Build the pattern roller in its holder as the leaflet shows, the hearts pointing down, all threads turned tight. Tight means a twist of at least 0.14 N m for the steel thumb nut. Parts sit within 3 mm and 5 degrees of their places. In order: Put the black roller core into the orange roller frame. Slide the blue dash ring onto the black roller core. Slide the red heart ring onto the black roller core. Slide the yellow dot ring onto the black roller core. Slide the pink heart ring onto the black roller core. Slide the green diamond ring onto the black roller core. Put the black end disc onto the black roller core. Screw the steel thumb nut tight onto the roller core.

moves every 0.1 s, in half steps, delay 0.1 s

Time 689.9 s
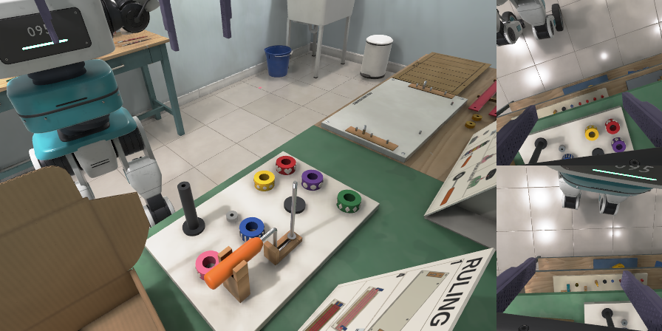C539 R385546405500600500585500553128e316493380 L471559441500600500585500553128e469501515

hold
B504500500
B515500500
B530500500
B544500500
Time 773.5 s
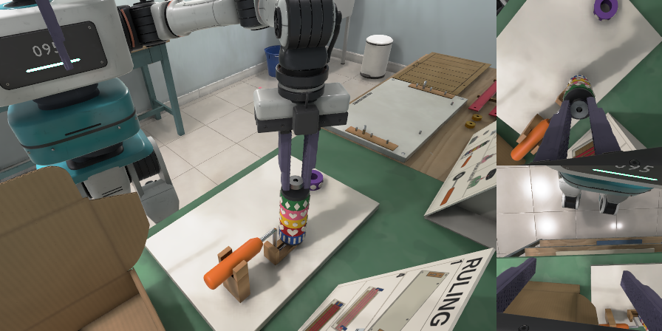C539 R409546367500600500585500553128e340493342 L517594350500600500599500488024e505537424

L500500500502608499500
L500502500500610500500
L500502500500610500500e501502502
L498502501500608500500
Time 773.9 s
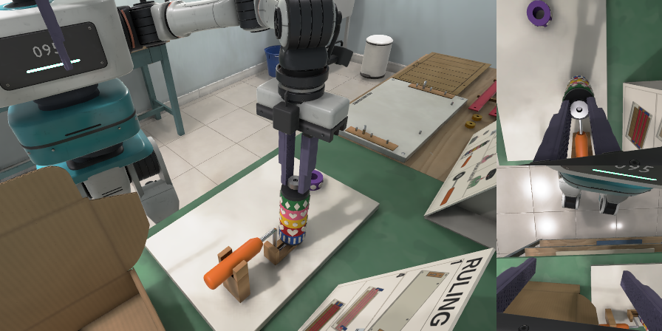C539 R409546367500600500585500553128e340494342 L517594350500600500559500419024e505537424

L500502500502608499500
L500502500502608499500
L500502500500608500500e501500497
L498502501500608500500
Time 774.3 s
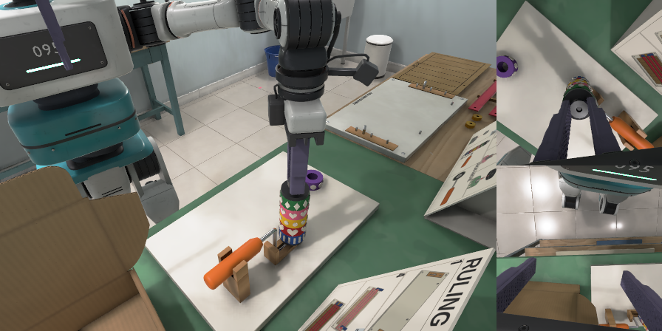C539 R409546367500600500585500553128e340494342 L517594350500600500481500402024e505538424

L498502501502608499512
L500502500502608499500e499500498
L500500500502602499500
L500500500500568500500
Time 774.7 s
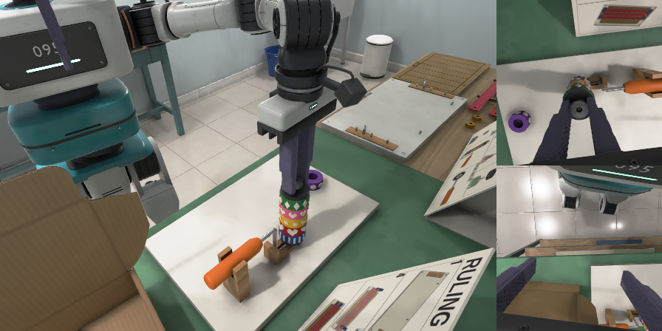C539 R409546367500600500585500553128e340494342 L517594350501600499416500446024e505538424

L500500500501522502500
L500500500500462500500
L500500500500416500500
L500500500500396500500e499494498
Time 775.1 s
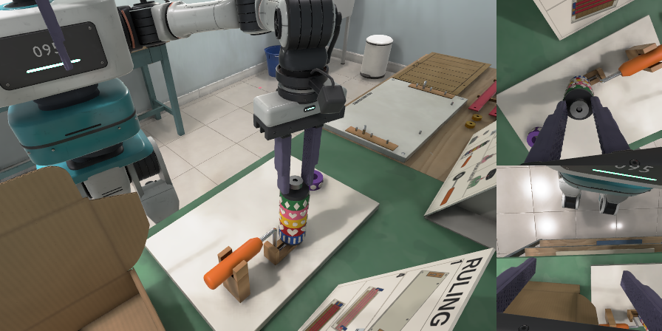C539 R409546367500600500585500553128e340494342 L517594350500600499416500445036e505539424

L502500499500390500500
L500498500500390500500
L500500500500392500500e498492501
L500500500500392500500
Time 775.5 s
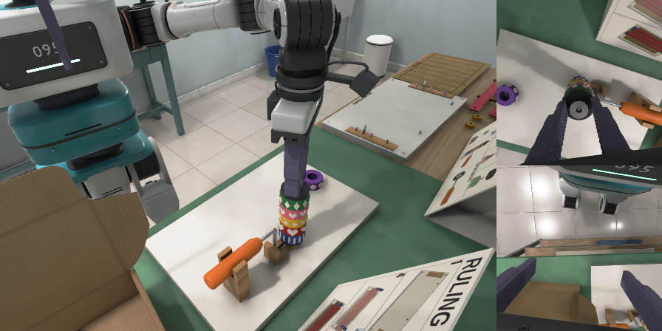C539 R409546367500600500585500553128e340494342 L517594350500600500483500401036e505538423

L500500500500392500500
L500500500498392501500
L500500500498392501500e501496502
L500500500500392500500
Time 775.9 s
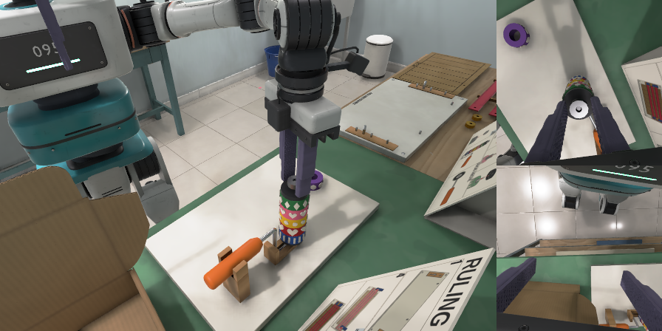C539 R409546367500600500585500553128e340493342 L517594350500600499560499420036e505537424

L500500500500392500500
L500500500500392500500e498494501
L500500500500392500500
L500498500498392501500
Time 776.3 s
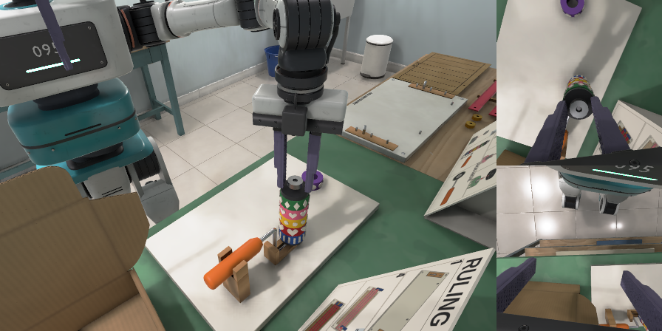C539 R409546367500600500585500553128e340494342 L517594350501600500599499489036e505536424

L500500500498392501500
L501502502501392502500e497492499
L500502500501392502500
L499498498500392500500
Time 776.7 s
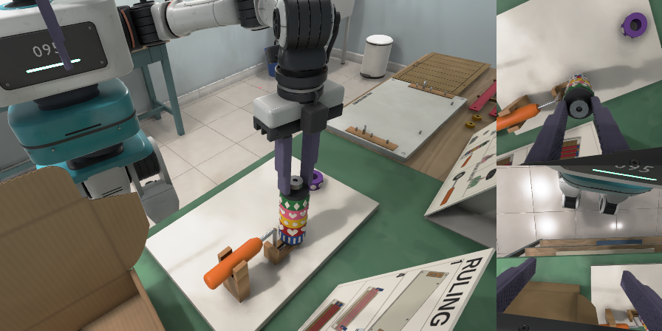C539 R409546367500600500585500553128e340493342 L517594350500600500576500565036e504535424

L500500500500392500500
L500500500498392501500e501496504
L500500500498392501500
L500498500500392500500e497490499
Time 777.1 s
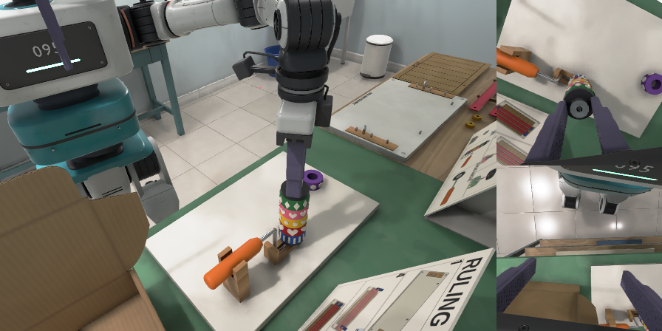C539 R409546367500600500585500553128e340494342 L517594350500600500505500600036e504535424

L500500500500392500500
L500500500500392500500
L500500500498392501500
L500500500498392501500e499492503
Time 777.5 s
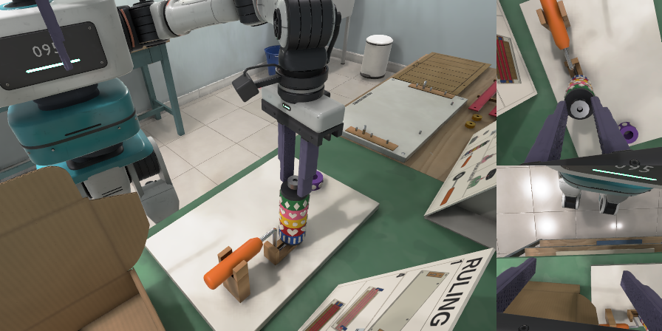C539 R409546367500600500585500553128e340494342 L517594350500600500430500572036e504534424

L500500500500398500482
L499500498500432500500
L500502500500470500500
hold
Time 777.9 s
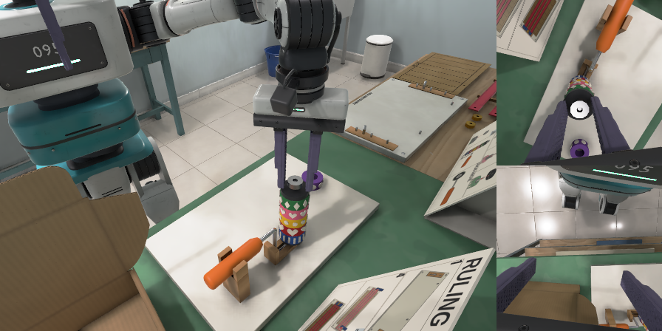C539 R409546367500600500585500553128e340494342 L517594350500600500402500519036e504533424

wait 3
L500500500500500500492
hold
hold
L500500500500546500500
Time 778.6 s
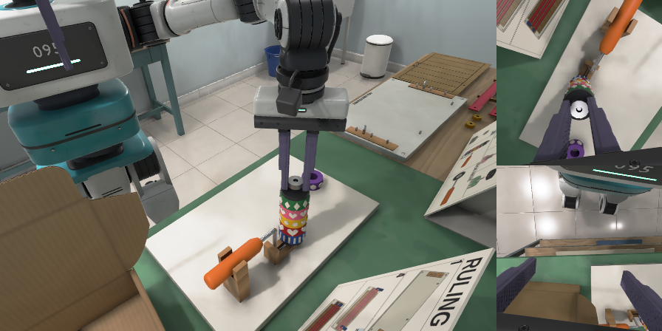C539 R409546367500600500585500553128e340494342 L517594350500600500402500517024e504533424

L500500500500590500500e500500500
L500500500502606499500
L500500500501608497500
L500500500500610500500
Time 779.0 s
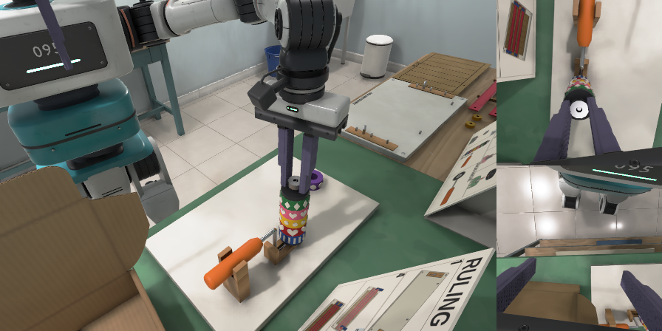C539 R409546367500600500585500553128e340494342 L517594350500600500431500572024e504534424

L500500500500608500500e501502502
L500500500500608500500
L498500501502608499500
L500500500502608499500
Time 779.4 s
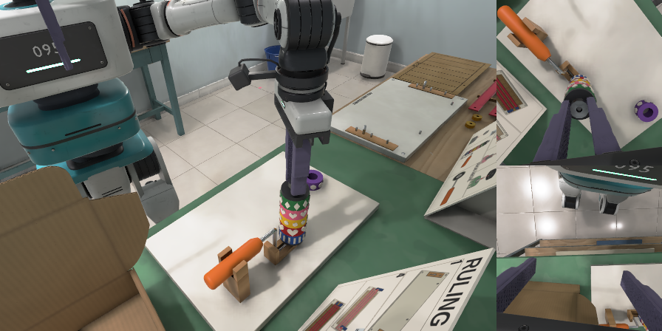C539 R409546367500600500585500553128e340494342 L517594350500600499506501600024e505535424

L500500500502608499500e499500498
L500500500500608500500
L498500501502610499500
L500500500502608499500e499502498
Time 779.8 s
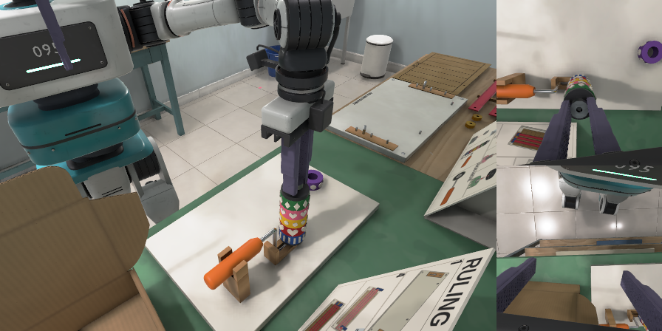C539 R409546367500600500585500553128e340494342 L517594350500600499577501564024e505536424

L500500500502608499500
L500500500502608499500
L500500500502608499500e498498497
L500500500502608499500
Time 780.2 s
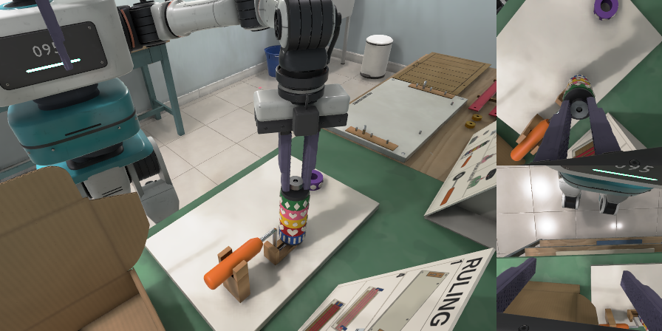C539 R409546367500600500585500553128e340494342 L517594350500600500599500488024e505536424

L500500500502610499500
L500500500500610500500
L500500500500608500500
L498500501500608500500e500496500
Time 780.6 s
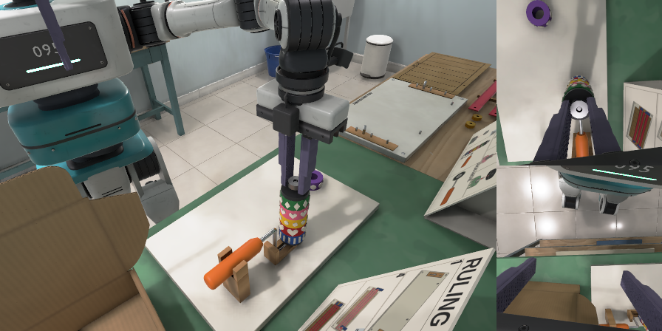C539 R409546367500600500585500553128e340494342 L517595350500600500559500419024e505538423

L498500501500608500500
L500500500500608500500
L500500500500608500500
L500500500502608499500e499502498
